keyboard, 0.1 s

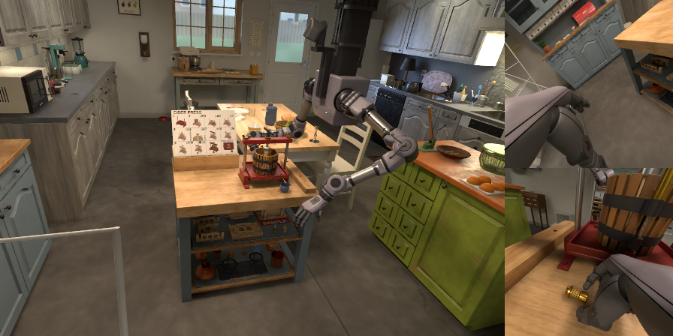R 154 899 1893, 42 90 9, 18 1 -98, 18, tips 16 24 124, 22 69 126, 5 43 74, -11 40 66, -27 38 60. L 312 801 1144, 0 100 0, 96 0 26, 96, tips 15 12 123, 26 -105 124, 5 -106 125, -16 -106 122, -40 -102 103. Base. Camera 1653, 3 43 90, 100 -7 0

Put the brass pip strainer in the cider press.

R> k2 l1
